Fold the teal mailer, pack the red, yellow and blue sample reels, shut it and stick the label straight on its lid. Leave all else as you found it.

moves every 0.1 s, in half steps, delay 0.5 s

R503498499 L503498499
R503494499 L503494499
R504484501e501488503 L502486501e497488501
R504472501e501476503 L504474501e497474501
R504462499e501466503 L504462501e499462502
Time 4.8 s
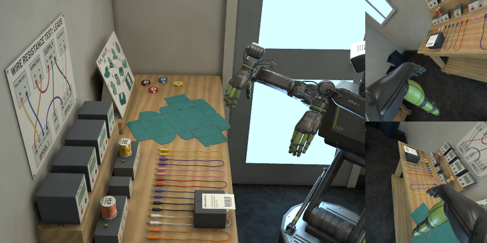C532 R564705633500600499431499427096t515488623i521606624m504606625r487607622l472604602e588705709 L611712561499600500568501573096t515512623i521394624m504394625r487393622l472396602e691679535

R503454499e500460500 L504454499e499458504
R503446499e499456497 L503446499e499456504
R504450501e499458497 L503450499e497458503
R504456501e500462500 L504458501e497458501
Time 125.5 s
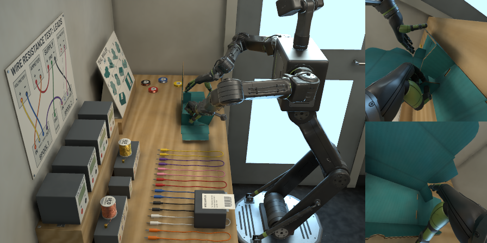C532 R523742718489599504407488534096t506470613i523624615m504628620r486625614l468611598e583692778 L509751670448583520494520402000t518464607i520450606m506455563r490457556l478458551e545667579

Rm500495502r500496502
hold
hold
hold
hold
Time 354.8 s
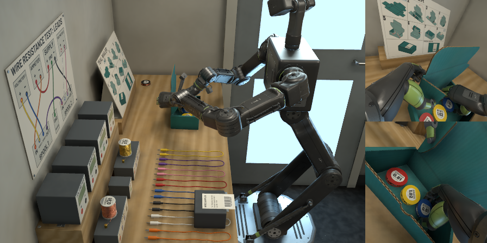C532 R506755700496599509402498482048t514514624i521577625m503578626r487571622l472573609e580732754 L487725673524562575595500470063t514495624i521415626m504420626r488419622l474418611e543692567

L495500502i500505500m500506500r500505500
Li500506499m500506499r500505500
L499500502i500506499m500506499r500505500
Li500505500m500505500r500505500
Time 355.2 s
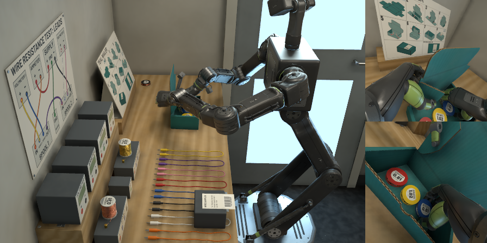C532 R506755700496599509402498482048t514514624i521577625m503578626r487571622l472573609e580732754 L485725675524562575595500470057t514496624i521420626m504428626r488425622l473410609e542692570

L502498501i500504500m500504500r500505500
Li500504500m500504500r500505500
L502500501i500505500m500505500r500505500
L503500499m500505500r500505500
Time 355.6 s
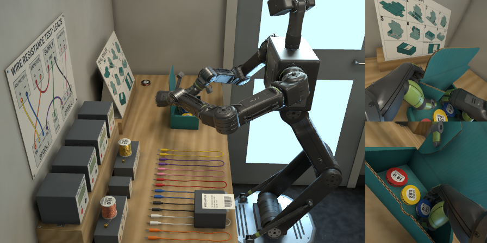C532 R506755700496599509402498482048t514514624i521577625m503578626r487571622l472573609e580732754 L484725675524562575595500470050t515496624i521427625m504435625r488431622l473410609e541692571

L503500499i500504500m500505500r500506500
L503500499i500505500m500505500r500506500
L504500499m500505500r500506500
L504500499i500505500r500506500
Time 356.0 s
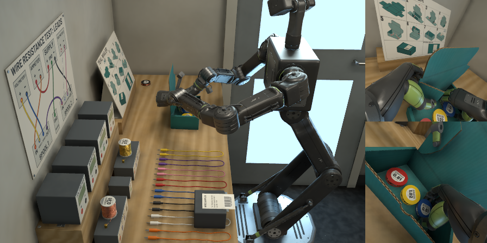C532 R506755700496600509402498482048t514514624i521577625m503578626r487571622l472573609e580732754 L484725675524562575595500470044t514496624i521433625m504441625r488437622l472410609e541692571

L503498499i500505500
Li500505500
Li500505500
Li500505500
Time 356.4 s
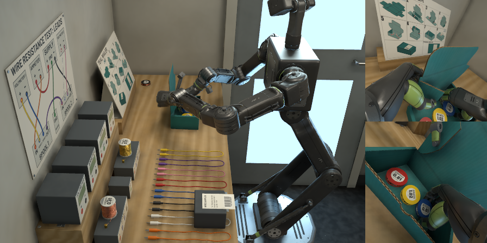C532 R506755700496600509402498482048t514514624i521577625m503578626r487571622l472573609e580732754 L485725675524562575595500470039t515496624i521438625m504446625r488443622l472410609e541692570

Lt500494500i500502500r500503500
L500500500t501488500i500502498m500502499
Lt501486500i500503498m500503499
Lt501489500i500504498
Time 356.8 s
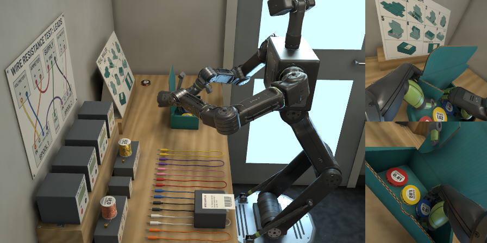C532 R506755700496600509402498482048t514514624i521577625m503578626r487571622l472573609e580732754 L485725675524562575595500470034t515496624i521444625m504450625r488449622l472410609e542691569

Lt500492499i499505498m500504498
Lt500493499i499505497
Lt500493499i499505498m501504498
Lt500489499i500509499m501507498r500501500
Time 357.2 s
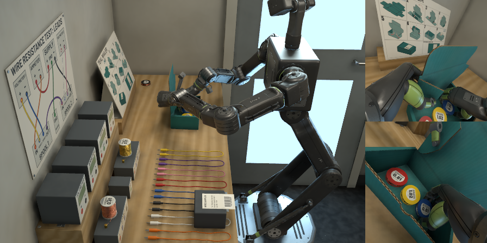C532 R506755700496600509402498482048t514514624i521577625m503578626r487571622l472573609e580732754 L485725675524562575595500470027t515490624i521447625m504450625r488452622l472410609e542691569

hold
Lt499490498i499509497
Lt499491498i499507497
Lt499490498
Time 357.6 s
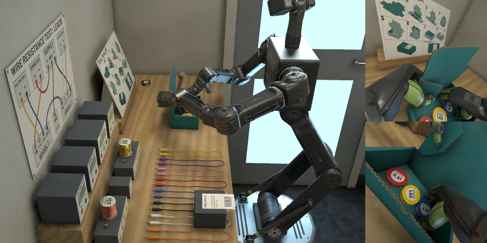C532 R506755700496600509402498482048t514514624i521577625m503578626r487571622l472573609e580732754 L485725675524562575595500470017t515483624i520450623m504452624r488452622l472410609e542691569

Lt500488498i500505498m500503499l500501500
Lt500486497i499506497m500503498
Lt500486497i499507497m500504498
Lt500485496l500502500
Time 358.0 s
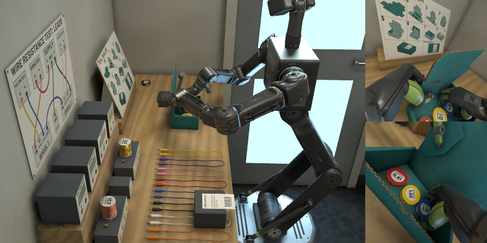C532 R506755700496600509402498482048t514514624i521577625m503578626r487571622l472573609e580732754 L485725675523562575595500470005t515477623i520457623m505457623r488453622l472410609e542691569

hold
Lt500483496i496508496m501504497l500502501
Lt500480495i495509496m501505497l500502500
Lt501477493i495510494
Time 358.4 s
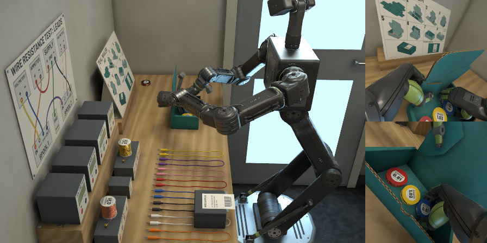C532 R506755700496600509402498482048t514514624i521577625m503578626r487571622l472573609e580732754 L485725675523562575595500470004t515476624i521456623m504457624r488453622l472411609e542691569

Lt501476493m501505497l501500500
Lt501475493l500501500
Lt500481495i498509496m499504497l500501500
Lt500485496i498508496l499500500
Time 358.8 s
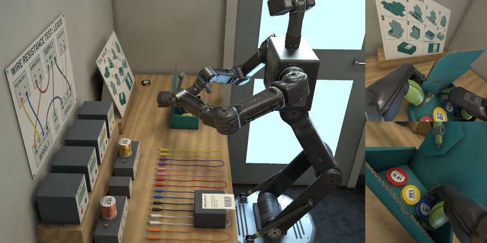C532 R506755700496600509402498482048t514514624i521577625m503578626r487571622l472573609e580732754 L485725675523562575596500470004t515476624i524457623m504458623r488453622l472413610e542691569

L499500502i499509496l499500500
Li501509496
Lm500504498l501500500
L502500501
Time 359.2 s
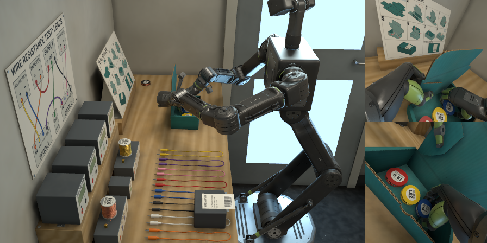C532 R506755700496600509402498482048t514514624i521577625m503578626r487571622l472573609e580732754 L485725675523562575595500470003t515474624i521455623m504457624r488453622l473415610e542691569

hold
Lt500490498i501506498m500502499
L506502500500502500500t500498500i500501500m500501500
L511504500500504500500t500501500i500499501m500498500r500498500l499499500
L507504498t500503500i499495501m500496500r500496500l499496500
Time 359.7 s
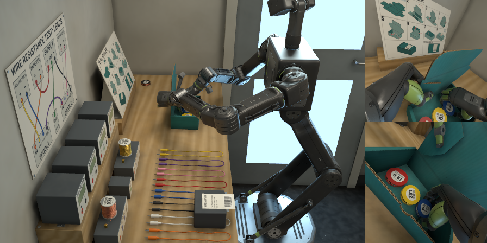C532 R506755700496600509402498482048t514514624i521577625m503578626r487571622l472573609e580732754 L485725675523562575595500470004t515475624i518457623m505457623r488453622l472415609e542691570

Lt500506500i498492501m500493500r500491500l500497500
L503502497t500516499i498470500m500472501r500477501l501489496
L505498493t500515499i500466498m500477501r500481500l500490496
L504494489t500511499i504476498m500485501r499483500l500494498
